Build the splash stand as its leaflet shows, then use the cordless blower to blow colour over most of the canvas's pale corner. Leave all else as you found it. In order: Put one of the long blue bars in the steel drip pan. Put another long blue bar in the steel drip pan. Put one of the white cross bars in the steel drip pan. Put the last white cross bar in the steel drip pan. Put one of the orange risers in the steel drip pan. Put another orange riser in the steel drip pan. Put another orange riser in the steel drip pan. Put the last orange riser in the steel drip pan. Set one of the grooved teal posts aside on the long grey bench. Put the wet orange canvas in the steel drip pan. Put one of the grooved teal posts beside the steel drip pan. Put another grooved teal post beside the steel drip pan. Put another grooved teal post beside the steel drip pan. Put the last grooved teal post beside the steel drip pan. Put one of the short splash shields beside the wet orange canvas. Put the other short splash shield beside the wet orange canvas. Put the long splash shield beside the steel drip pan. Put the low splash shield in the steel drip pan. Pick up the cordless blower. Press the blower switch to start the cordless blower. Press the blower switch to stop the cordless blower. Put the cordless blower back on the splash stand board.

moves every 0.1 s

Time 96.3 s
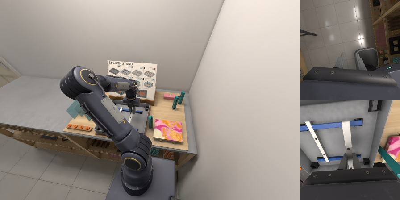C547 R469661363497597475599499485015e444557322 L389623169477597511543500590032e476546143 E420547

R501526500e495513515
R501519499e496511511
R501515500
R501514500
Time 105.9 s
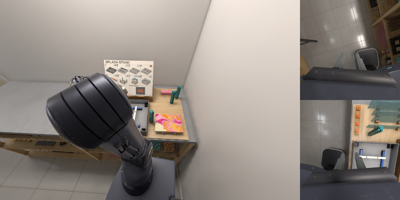C547 R420623331474597498492500600032e480534277 L389623169476597511543500590032e476546143 E420547

B538538456
B532532463
B522523474
B511513486
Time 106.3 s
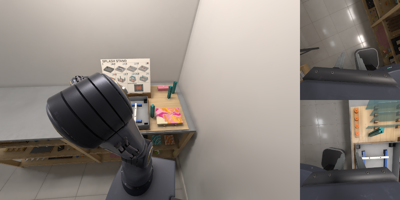C547 R421623331474597498492500600032e483534278 L390623169477597511543500590032e479546145 E420547

B503504493
B500500490
B501500481
B502501472
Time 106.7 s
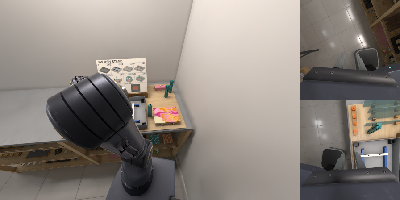C547 R420623331474597498492500600032e480534277 L389623169476597511543500590032e477546143 E420547

B502502463
B502503455
B503503446
B504503440
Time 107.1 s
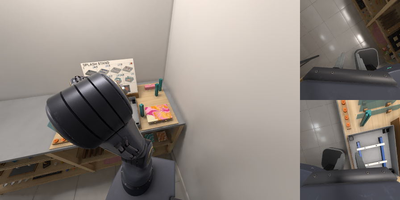C547 R420623331474597498492500600032e480534277 L389623169477597511543500590032e478546144 E420547

B504503432
B504504428
B504504424
B504504420
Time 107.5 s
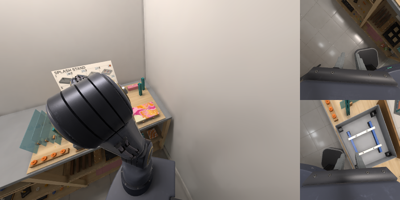C547 R420623331474597498492500600032e480534277 L389623169477597511543500590032e479546144 E420547

B505504416
B505504415
B505504413
B505504414
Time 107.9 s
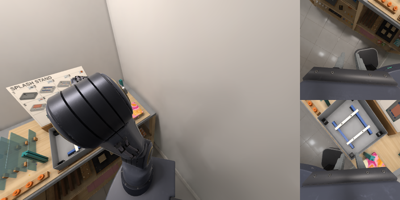C547 R420623331474597498492500600032e480534277 L389623169477597511543500590032e480546143 E420547

B505505417
B504504421
B504504425
B504503429
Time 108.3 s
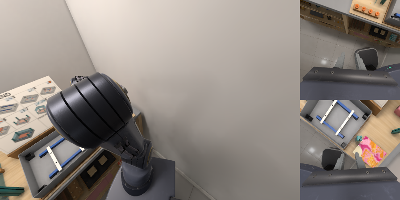C547 R420623331474597498492500600032e480534277 L389623169477597511543500590032e479546143 E420547

B504503434
B503503441
B503503449
B502503456
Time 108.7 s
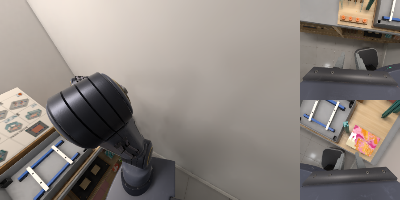C547 R420623331474597498492500600032e480534277 L389623169477597511543500590032e478546144 E420547

B502502464
B501501472
B501501482
B501501492
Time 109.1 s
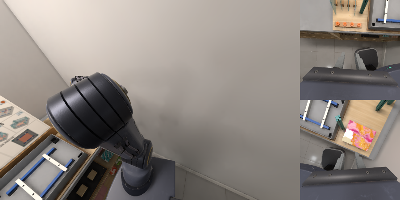C547 R420623331474597498492500600032e481534277 L389623169477597511543500590032e477546144 E420547

B507500491
B521498478
B537497461
B549496448
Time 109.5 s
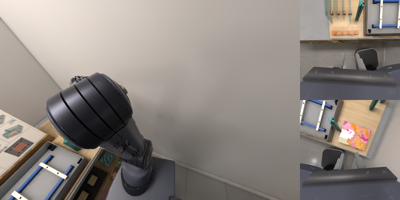C547 R419623331474597498492500600032e481534277 L389623169476596511543500590032e479546143 E420547

B551496447
B545496452
B532497465
B515499483
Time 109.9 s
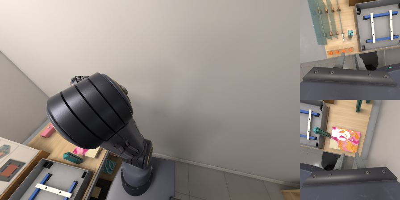C547 R421623331475597498492500600032e483534277 L390623169477597511543500590032e478546143 E420547

hold
hold
hold
hold
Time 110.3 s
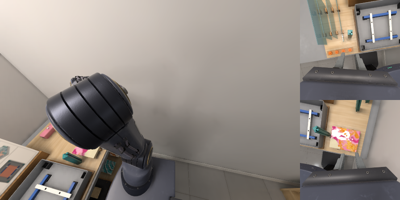C547 R420623331474597498492500600032e481534277 L389623169476597511543500590032e476546144 E420547

hold
hold
hold
E501500
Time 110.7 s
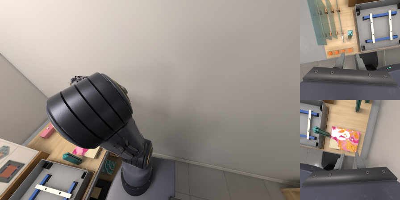C547 R420623331474597498492500600032e481534277 L389623169477597511543500590032e476546144 E420547

E513500
E536500
E568500
E601500
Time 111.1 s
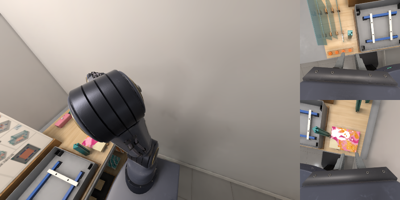C547 R437623343474597502508500600032e488534280 L380623188479597515557500582032e462546149 E430547

E629500
E648500
E658500
E657500
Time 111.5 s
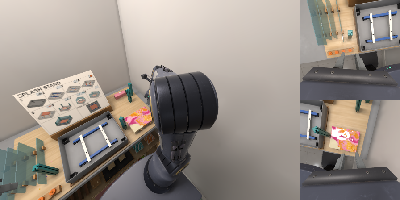C547 R513623360480597517564500577032e518534279 L377623266491597524594500534032e421546187 E465547

E649500
E630500
E602500
E567500
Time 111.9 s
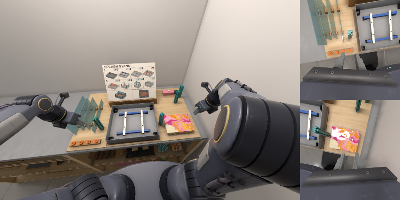C547 R576623336492597524594500533032e540534264 L412623325505597526598500481032e409546234 E495547

hold
hold
hold
hold
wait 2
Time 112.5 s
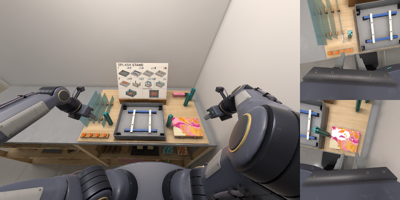C547 R585623330494597525597500525032e542534261 L420623332507597525596500473032e410546242 E500547

L500501499500501500510
L498509498498503501500
L495520498496507502500
L492531497495511503500
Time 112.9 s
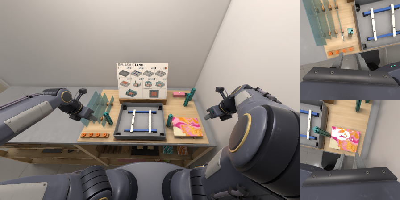C547 R585623330494597525597500525032e542534261 L418629332507598521594500467042e413544245 E500547

L489539496493514504500
L487543496493516505500
L485543497493516505500
L485544496493516504500
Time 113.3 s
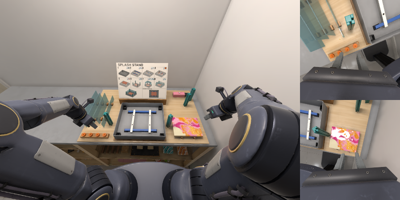C547 R584623330494597525597500525032e542534260 L412647330504600509585501447042e433537268 E500547

L486542496493515504500
L489535496494513503500
L493525496496510502500
L496513497498505501500
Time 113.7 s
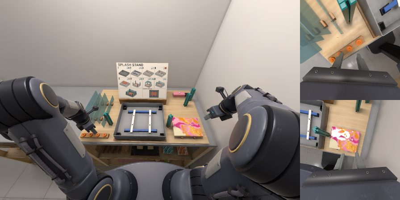C547 R585623330494597525597500525032e542534260 L408661329501600501574500433042e436541286 E500547

L499503499
hold
hold
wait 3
L501498499
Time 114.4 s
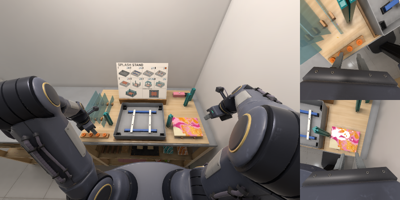C547 R585623330494597525597500525032e542534260 L408661329501600500574500433042e436542287 E500547

hold
L500499499
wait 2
L500510499500501501500
L500520500500502501500
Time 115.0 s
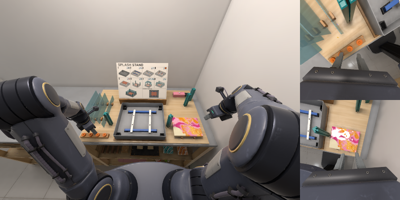C547 R585623330494597525597500525032e542534260 L408661329501600501574500433042e436542288 E500547

L501527500500502500500
L500527499
L500523498
L501516499
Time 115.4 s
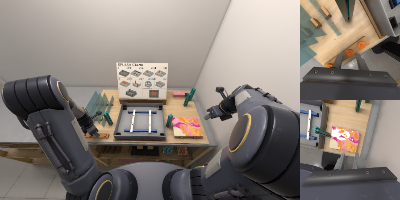C547 R585623330494597525597500525032e542534260 L408672329500600500573500432042e434547297 E500547

L501513500
L500512499500500500460
L500508499500500500460
L500503499500500500460
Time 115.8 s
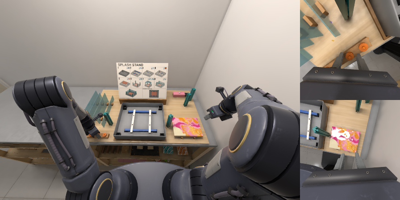C547 R585623330494597525597500525032e542534260 L408678329500600500573500432042e432550301 E500547

hold
hold
hold
L500500500500500500460
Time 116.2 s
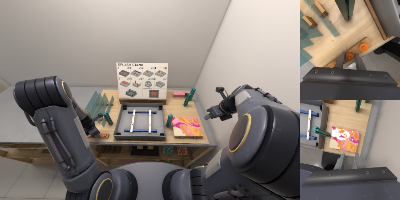C547 R585623330494597525597500525032e542534260 L408678329500600500573500432026e432550301 E500547

hold
hold
hold
L502487499
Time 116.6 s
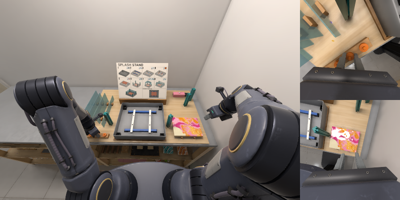C547 R585623330494597525597500525032e542534260 L408678329500600500573500432025e432550301 E500547

L505473498e513485481
L517464497500498500500e521479473
L531464497500496500500e526479469
L544473498500496500500e528483474
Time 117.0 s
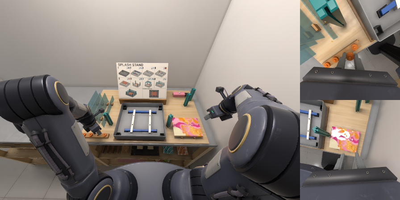C547 R585623330494597525597500525032e542534260 L417664329500600501575500434025e439543291 E500547

L552481499500495500500
L555487502500494500500
L556489506500494500500
L555490511500494500500
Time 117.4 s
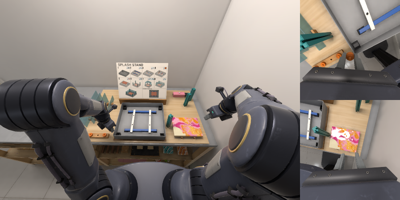C547 R585623330494597525597500525032e542534260 L440659331500600501581501441025e452539284 E500547

L554492514500494499500
L552494518500495499500e535505504
L551495522500495499500
L550496525500495500500
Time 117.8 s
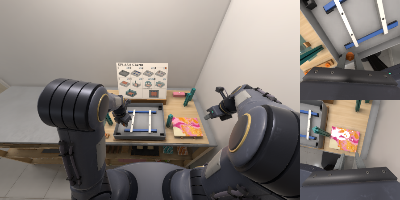C547 R585623330494597525597500525032e542534260 L462656339500600500585500447025e467541285 E500547

L549497527500495500500
L547498530501495499500
L545500532501495499500
L544501534500495499500e531522518
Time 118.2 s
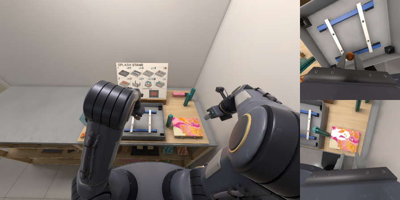C547 R585623330494597525597500525032e542534260 L482656352500600500589500454025e480547290 E500547

L543502536500495500500
L541502537501496500500
L538505535501496499500
L529513527501497499500
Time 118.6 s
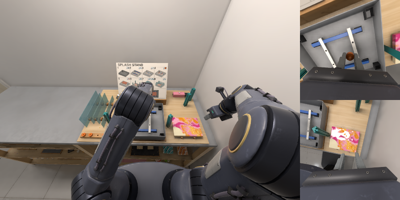C547 R584623330494597525597500525032e542534260 L497657365500600500591500459025e491558298 E500547

L518520518
L507520507500499499500
L501518502
L499516499
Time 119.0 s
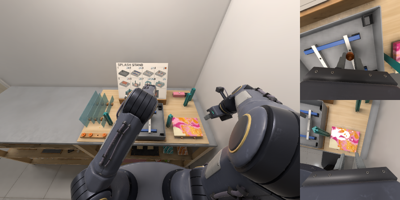C547 R584623330494597525597500525032e542534260 L502667370500600500592500461025e494565304 E500547

L499515499
L499509499
hold
hold
hold
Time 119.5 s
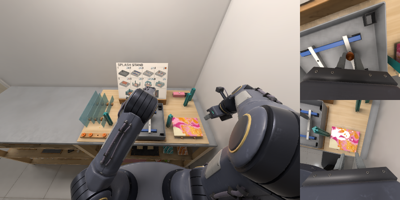C547 R584623330494597525597500525032e542534260 L502670370500600500592500461025e494567306 E500547

hold
L499499499
L498499499
hold
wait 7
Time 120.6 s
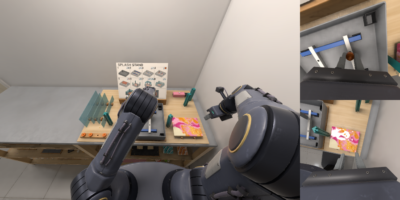C547 R584623330494597525597500525032e542534260 L502670370500600500592500461025e494567306 E500547

L499507498
L499513498e506508503
L499512498e506508502
L500505499e503504501
